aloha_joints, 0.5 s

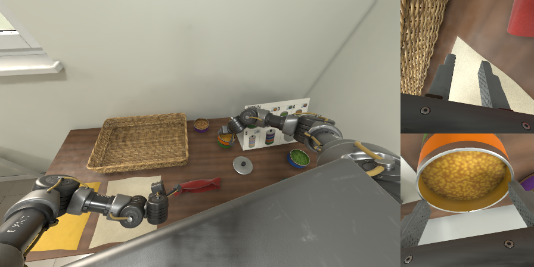R joints 44 45 -68 88 -49 -47 -61, 562 -358 106, 44 -11 -89, 22 98 -1, 99. L joints 52 19 -128 115 20 -92 17, 363 101 96, 62 2 -78, -78 -1 -62, 30. Torso joints 929. Base. Camera 112 -19 816, 56 -19 -80, -32 -95 0
[0.915, 0.326, -2.239, 2.003, 0.342, -1.611, 0.291, 0.28, 0.774, 0.790, -1.187, 1.540, -0.850, -0.814, -1.071, 0.90, 0.929, 0.000, 0.000, 0.000]

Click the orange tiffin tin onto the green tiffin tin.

[0.925, 0.322, -2.254, 2.014, 0.341, -1.619, 0.308, 0.28, 0.775, 0.805, -1.170, 1.598, -0.920, -0.814, -1.010, 0.91, 0.927, 0.000, 0.000, 0.000]
